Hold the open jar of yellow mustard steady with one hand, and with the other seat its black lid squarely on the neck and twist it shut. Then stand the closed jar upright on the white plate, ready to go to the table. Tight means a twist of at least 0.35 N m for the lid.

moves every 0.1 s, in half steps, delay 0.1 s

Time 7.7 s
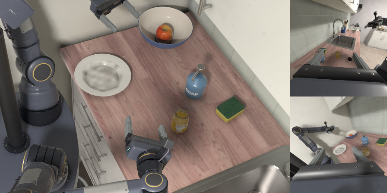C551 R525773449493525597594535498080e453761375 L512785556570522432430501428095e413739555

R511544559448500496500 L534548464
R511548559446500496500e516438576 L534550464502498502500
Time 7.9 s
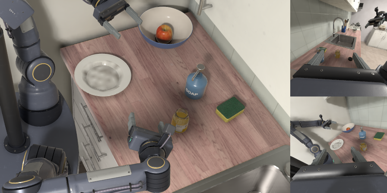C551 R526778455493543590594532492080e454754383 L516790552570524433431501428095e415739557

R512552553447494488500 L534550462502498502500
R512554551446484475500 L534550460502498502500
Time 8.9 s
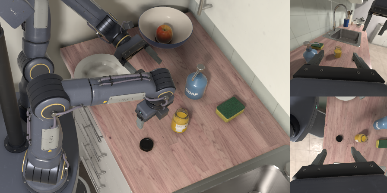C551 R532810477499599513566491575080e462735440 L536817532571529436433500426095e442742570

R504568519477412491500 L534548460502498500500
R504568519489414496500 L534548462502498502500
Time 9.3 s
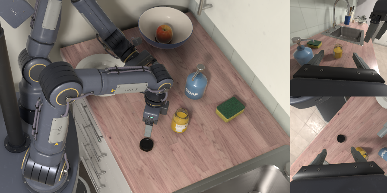C551 R533826481500600500506500600080e469737448 L544828523571531437434500425095e458747573

R500570510502414500500e536510515 L534548462502498502500
R501568506502416500500 L533546466
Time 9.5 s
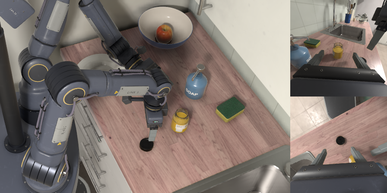C551 R534833483500600500474500597080e473738450 L548834520571531437434500425095e465750573

R497562504500424500500 L529542467502498500500
R498550502500440500500 L525534474502498500500
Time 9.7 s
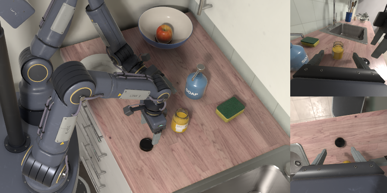C551 R534841483500600500447500585080e477739451 L551839516572532438435500424095e472753572

R498532500502460500500 L516522483
R498516500500476498500 L508512491
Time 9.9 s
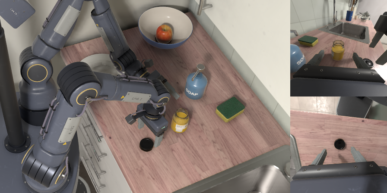C551 R534845483499600500434500575080e479740451 L553842514572532438435500424095e476755571

R498504500500490498500
hold
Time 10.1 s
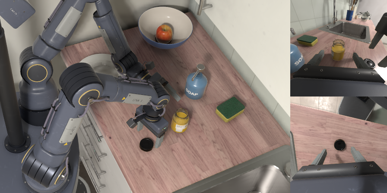C551 R534845483500600500431500572080e480740451 L554842514572532438435500424095e477756571

hold
hold
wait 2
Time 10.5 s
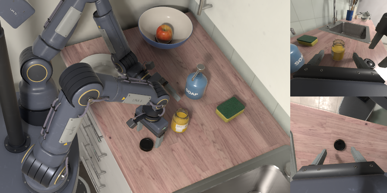C551 R534845483500600500431500572080e480740451 L554842514572532438435500424095e477756571

hold
L498498498
R496498497 L496498497
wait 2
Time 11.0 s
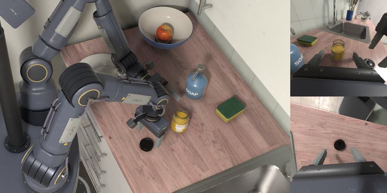C551 R534845483500600500431500573080e480740451 L554842514572532438435500424095e477756571

hold
R498510502500500500492 L508506491500500500493
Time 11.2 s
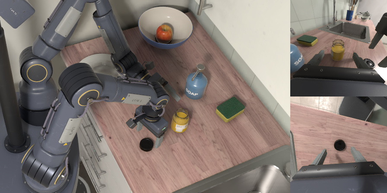C551 R534845483500600500431500573080e480740451 L553842514572532438435500424095e477756571

R497524504 L520514481
R497542504 L534522470
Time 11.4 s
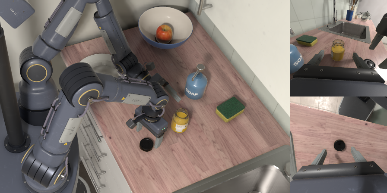C551 R533848484500600500431500573080e481740452 L556844512572532438435500424093e480757570

R495550503 L543524466
R496546501 L541522465
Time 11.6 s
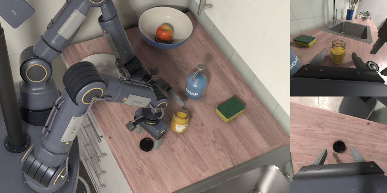C551 R533853484500600500431500573072e483742455 L560846508572533438435500424088e485760568

R498536500 L532516470
R498522500 L518508481
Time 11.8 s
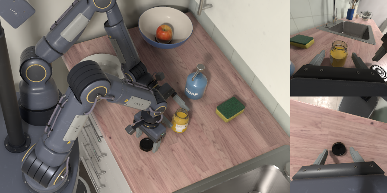C551 R533857484500600500431500573072e485743457 L564848505572533438435500424088e488763566

R496510499 L508502491
R496502499
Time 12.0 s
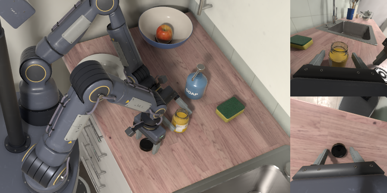C551 R533859484500600500431500573072e486744457 L565849504572532438435500424088e489763565

hold
hold
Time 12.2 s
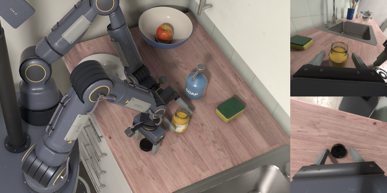C551 R533859484500600500431500573072e486744457 L565849504572532438435500424088e489763565

R500498500500500500460 L498498498500500500460
R500498500500500500460 L498498498500500500460
R498500500500500500460 L498498500500500500460
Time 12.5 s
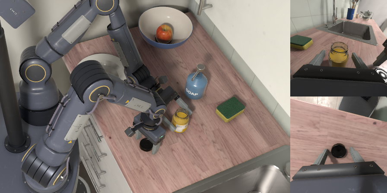C551 R533859484500600500431500573072e486744457 L566849504572532438435500424087e489763565

L498500500500500500460
R498498500500500500460 L498500500500500500460
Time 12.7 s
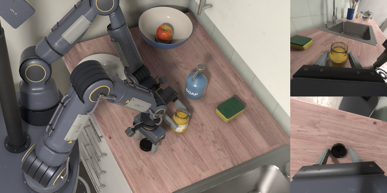C551 R533859484500600500431500573057e486744457 L566849504572533438435500424060e489763565

R498498500500500500460 L498500500500500500490
R498498498500500500490 L498500500500500500490
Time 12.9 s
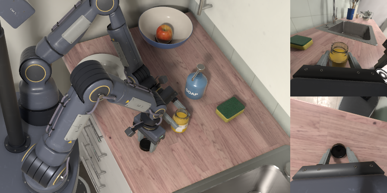C551 R533859484500600500431500573050e486744457 L566849504572533438435500424060e489763565

R498500498500500500490 L498500500500500500490
R498500500500500500490
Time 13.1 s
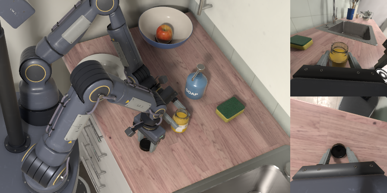C551 R533859484500600500431500573050e486744457 L566849504572533438435500424060e489763565

hold
R498498500
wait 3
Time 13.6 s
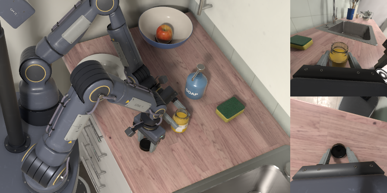C551 R533859484500600500431500573050e486744457 L566849504572533438435500424060e489763565

hold
R500484500500484498500
R500468500500466498500
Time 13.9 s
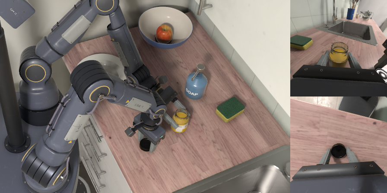C551 R533858484500600500428500570050e486743456 L566849504572533438435500424060e489763565

R504450503500446500500
R507438505500430502500e491490464
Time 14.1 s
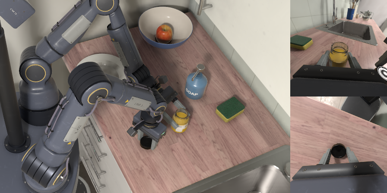C551 R534853485500600500416500555050e485742453 L566849504572533438435500424060e489763565

R514430511500420500500e494492466
R521430516500416500500e501496472
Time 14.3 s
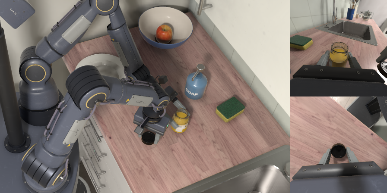C551 R535846486500600500404500528050e484741449 L566849504572532438435500424060e489763565

R530438522500418500500e514504482
R535444527500418500500e522508494
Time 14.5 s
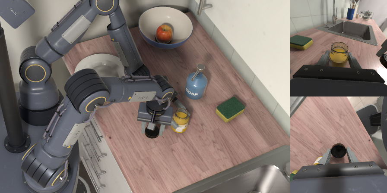C551 R538839488500600500400500497050e485741446 L566849504572532438435500424060e489763565

R541454530500418500500e530514504
R546462533500418500500e536518513
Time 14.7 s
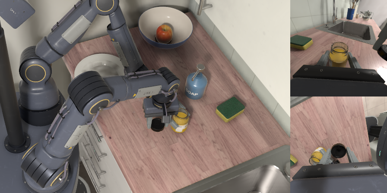C551 R543834492500600500405500468050e488742447 L566849504572533438435500424060e489763565

R554470539500416500500
R555478541502418500500
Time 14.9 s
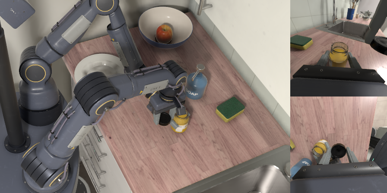C551 R549830496500600499420499440050e492745449 L565849504572533438435500424060e489763565

R556488539502420500500
R554496539502422498500
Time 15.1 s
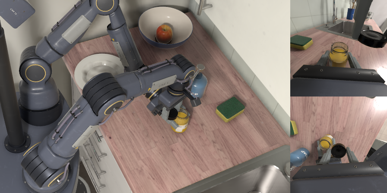C551 R555829500499600500441499420050e498749451 L565849504572533438435500424060e489763565

R544506533500434498500
R534508525500450498500
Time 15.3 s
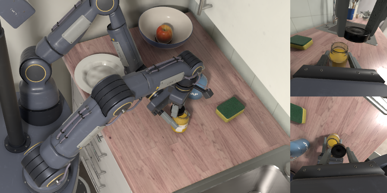C551 R560829504500600500463500407050e503753454 L566849504572532438435500424060e489763565

R520506514500470500500
R507504505500486500500
